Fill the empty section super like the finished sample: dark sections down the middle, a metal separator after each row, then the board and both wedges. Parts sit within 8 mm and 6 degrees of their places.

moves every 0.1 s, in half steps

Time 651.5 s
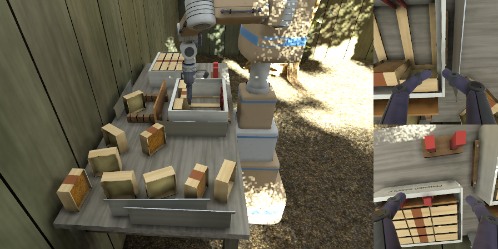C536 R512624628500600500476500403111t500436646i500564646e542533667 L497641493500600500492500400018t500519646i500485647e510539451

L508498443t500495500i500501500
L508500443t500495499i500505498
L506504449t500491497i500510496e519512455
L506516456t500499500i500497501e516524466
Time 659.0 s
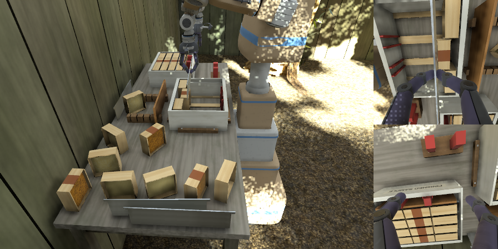C536 R512624628500600500476500403111t500436646i500564646e542533667 L498623534500600500400500508000t500507645i500493646e510528487

L504498498
hold
hold
hold
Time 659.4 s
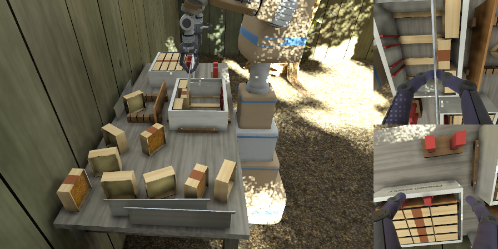C536 R512624628500600500476500403111t500436646i500564646e542533667 L498623535500600500400500508000t500507645i500493646e510527487

L503498494
hold
hold
hold
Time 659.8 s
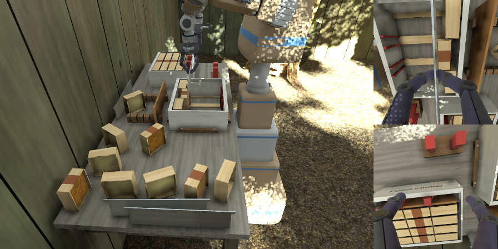C536 R512624628500600500476500403111t500436646i500564646e542533667 L498623534500600500400500508000t500507645i500493646e510527487

L502508495505500497500
L502518492511500494500
L502522492512500493500
L502524492511500494500
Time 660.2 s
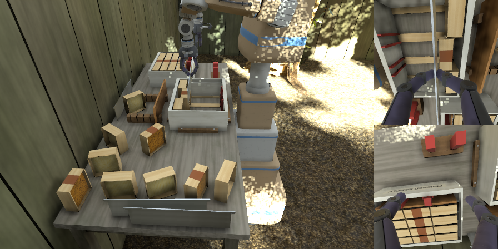C536 R512624628500600500476500403111t500436646i500564646e542533667 L498627533504600507400504508000t500507645i500493646e508531482

L504542495
L503560496
L502558495
L501550490
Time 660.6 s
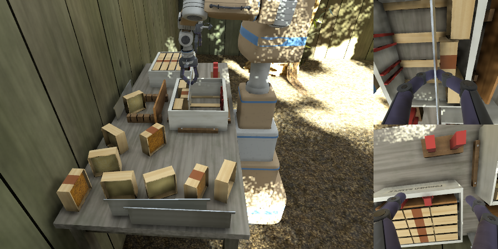C536 R512624629500600500476500403111t500436646i500564646e542533667 L498638533505600508400505508000t500507645i500493646e507539482

L504540498494500501500
L503538505489500504500
L504528507491500516500
L504518503497500529500
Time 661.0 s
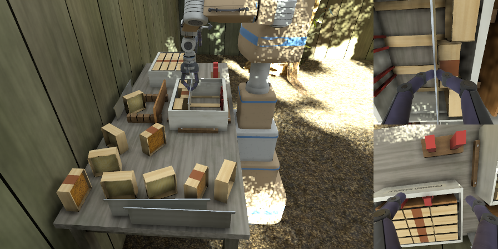C536 R512624629500600500476500403111t500436646i500564646e542533667 L498647534497600502400497508000t500507645i500493646e508545488

L504512500501500536500
L504514500500500538500
L504522500500500534500
L504532503502500529500
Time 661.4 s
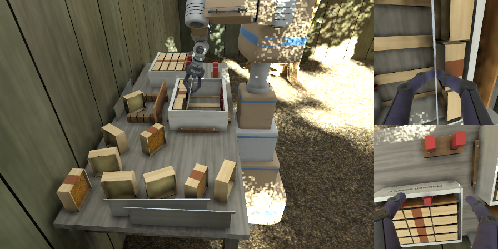C536 R512624628500600500476500403111t500436646i500564646e542533667 L498652534472596502404472508000t500507645i500493646e509548492

L503538501501500518500e507546512
L504536498500498509500e506548503
L504524495500500504500e504526503
Le501506502
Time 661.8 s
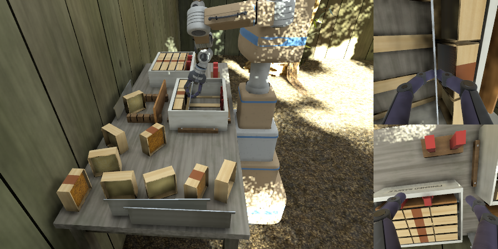C536 R512624628500600500476500403111t500436646i500564646e542533667 L498658534466594502406466508000t500507645i500493646e510556494

L504496498501500502500
hold
hold
L501498497t500489495i500517492
Lt500496498i500506497
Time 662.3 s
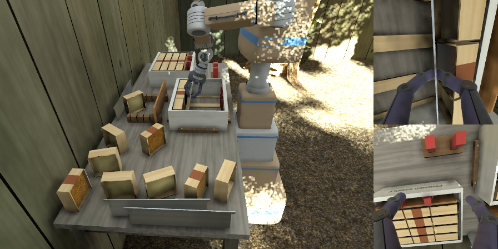C536 R512624628500600500476500403111t500436646i500564646e542533667 L498658534466594503407465508000t500507645i500493646e510556494

Lt500501500i500499500
Lt500503500i500497500
Lt500505500i500495500
Lt500505500i500494500
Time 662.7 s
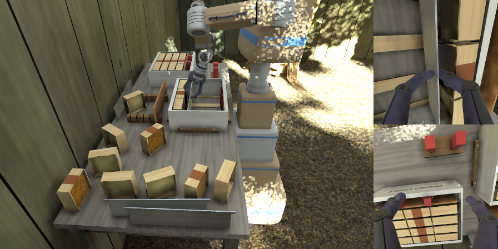C536 R512624628500600500476500403111t500436646i500564646e542533667 L497658534466594503407465508006t500512646i500489646e510556494

Lt500504500
hold
L504494498i500499500
L510478497499500498500
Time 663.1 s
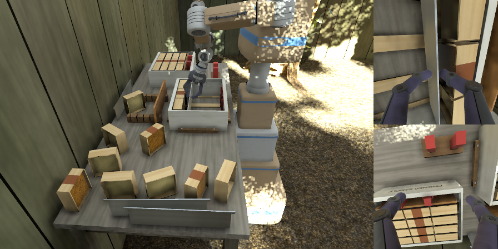C536 R512624628500600500476500403111t500436646i500564646e542533667 L498658534466594503406466508012t500515646i500486646e510556494

L514460497499500494500
L510452497499500485500
L503454496497500474500
L499456498497500470500
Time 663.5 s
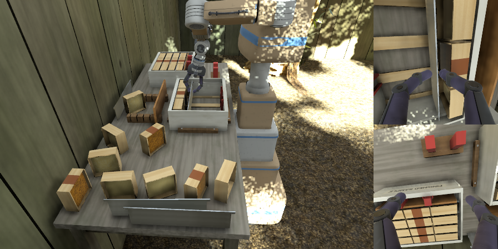C536 R512624628500600500476500403111t500436646i500564646e542533667 L500650534476597501403476508012t500515646i500486646e508549491

L497458499498500467500
L499464498497500470500
L499468498497500474500
L502480499499500485500
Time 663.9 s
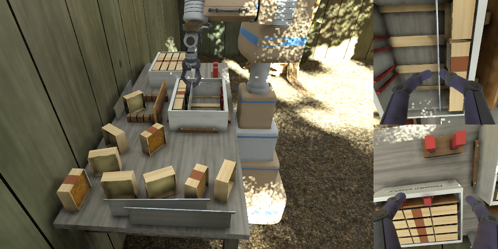C536 R512624628500600500476500403111t500436646i500564646e542533667 L499642534499600499400499509012t500515646i500486646e508544489

hold
hold
hold
hold
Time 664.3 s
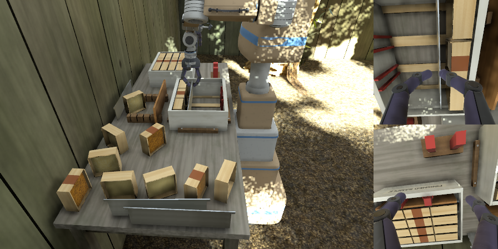C536 R512624628500600500476500403111t500436646i500564646e542533667 L500641534500600499400500509012t500515646i500486646e508544489

hold
hold
hold
hold
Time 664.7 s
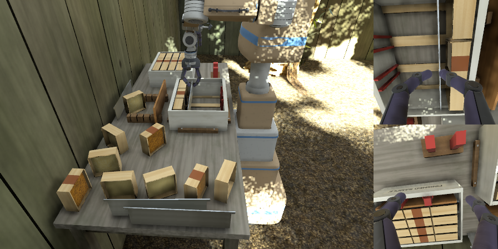C536 R512624628500600500476500403111t500436646i500564646e542533667 L500641534500600499400500509012t500515646i500486646e508544489

hold
hold
hold
hold
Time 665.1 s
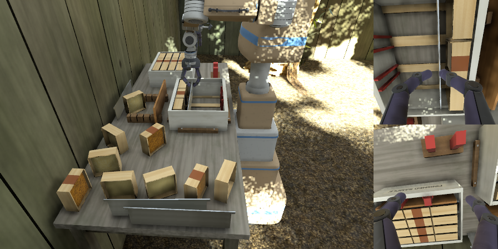C536 R512624628500600500476500403111t500436646i500564646e542533667 L500641534500600499400500509012t500515646i500486646e508544489

hold
hold
hold
B499507494
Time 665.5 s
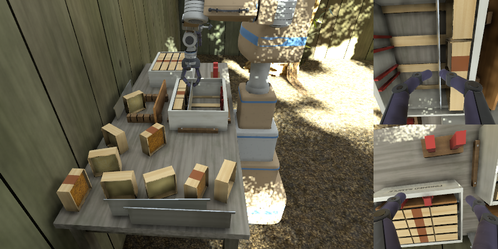C536 R512624628500600500476500403111t500436646i500564646e542533667 L500641534500600499400500509012t500515646i500486646e508544489

B497521484
B494536473
B493544466
L502496492 B493545465
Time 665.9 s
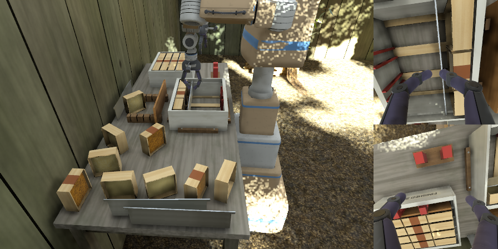C536 R520624620500600500469500405111t500436646i500564646e552533656 L500641527500600499401500516012t500515646i500486646e505544480

B494537471
R500502509 L500498509500500500500 B496523482
hold
L502498508
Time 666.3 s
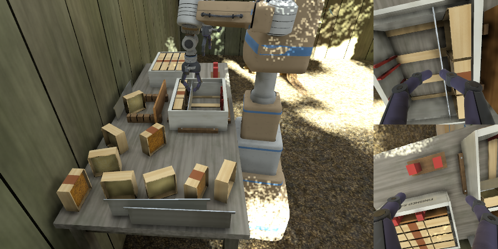C536 R525624613500600500463500407111t500436646i500564646e560533648 L500641521500600500402500521012t500515646i500486646e502544476

hold
hold
hold
hold
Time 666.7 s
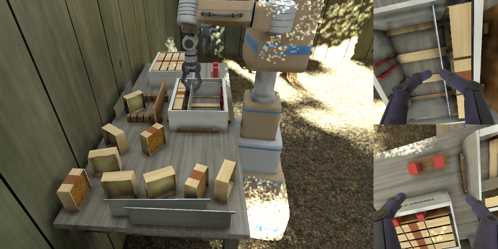C536 R525624614500600500463500407111t500436646i500564646e560533648 L500641522500600500402500521012t500515646i500486646e502544475

hold
hold
hold
hold
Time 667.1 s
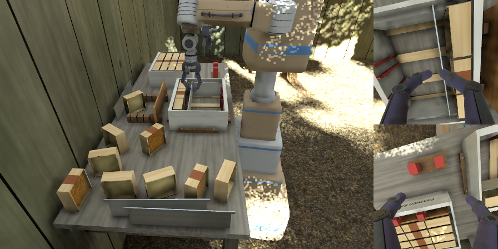C536 R525624614500600500463500407111t500436646i500564646e560533648 L500641522500600500402500521012t500515646i500486646e502544476

L496498468500496500500t500508500i500492500
L488498436500492500500t500520500i500480500
L480498409500488500500t500530500i500469500
L476498394500488500500t500536500i500463500
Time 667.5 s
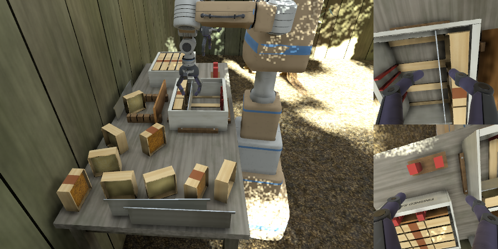C536 R525624614500600500463500407111t500436646i500564646e559533648 L496642508500600500401500515057t500538646i500464647e499543465

L476498390500486500500t500534500i500462500
L475496388500486500500t500523500
L476496390500486500500t500513499i500485499e505488401
L476498390500486500500t500506499e513490406
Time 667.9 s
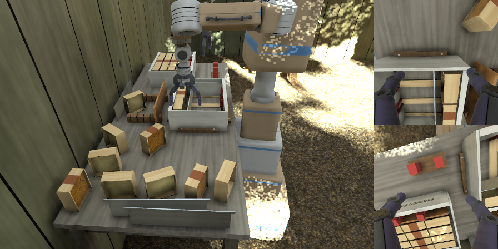C536 R525624614500600500463500407111t500436646i500564646e560533648 L491641484500600500400500504118t500567646i500433647e499541442

L475500388500486500500e519492410
L474498386500486500500
L475498388500486500500
L475498388498486501500e535514422
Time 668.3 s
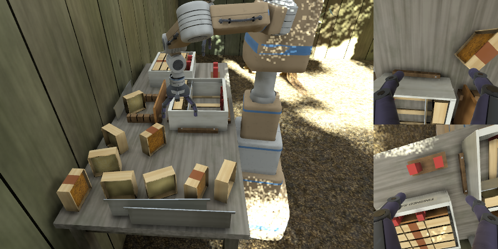C536 R525624613500600500463500407111t500436646i500564646e560533648 L486641463500600501400500495121t500569646i500432647e505540422

L476498390498486501500
L477498387498484501500
L476496390498486501500
L476498393500486500500
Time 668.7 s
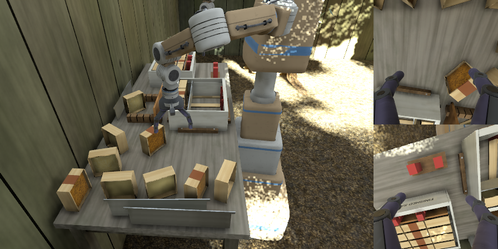C536 R525624613500600500463500407111t500436646i500564646e560533648 L480642436500600500401500483121t500569646i500432647e514542407

L475498388500486500500
L476498390498486501500
L476496390498486501500
L476498394498486501500
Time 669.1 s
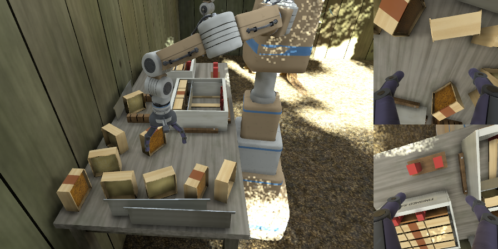C536 R525624613500600500463500407111t500436646i500564646e560533648 L474642412500600501404500473121t500569646i500432647e519543400

L476500393498486501500e496520502
L477504396498486501500e489526513
L485526426498490501500
L489544456498494501500
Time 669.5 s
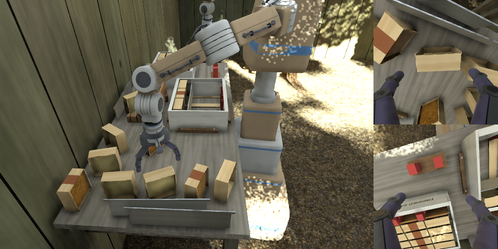C536 R525624613500600500463500407111t500436646i500564646e560533648 L470645394500600501406501465121t500569646i500432647e518548402

L498532483
hold
hold
hold
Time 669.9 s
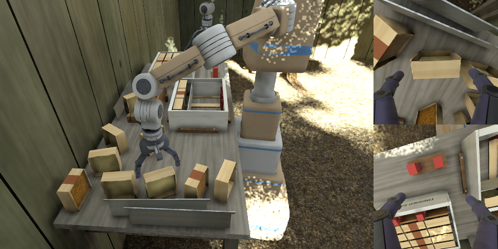C536 R525624613500600500463500407111t500436646i500564646e560533648 L469649391500600501407500464121t500569646i500432647e516551404

hold
hold
hold
L504496507
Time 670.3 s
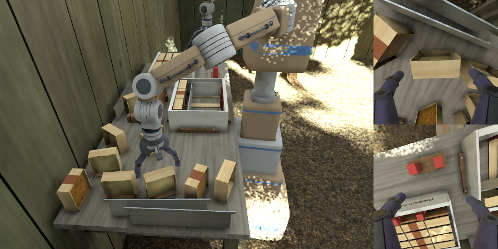C536 R525624613500600500463500407111t500436646i500564646e560533648 L469649391500600501407500464121t500569646i500432647e516551404

hold
hold
hold
hold
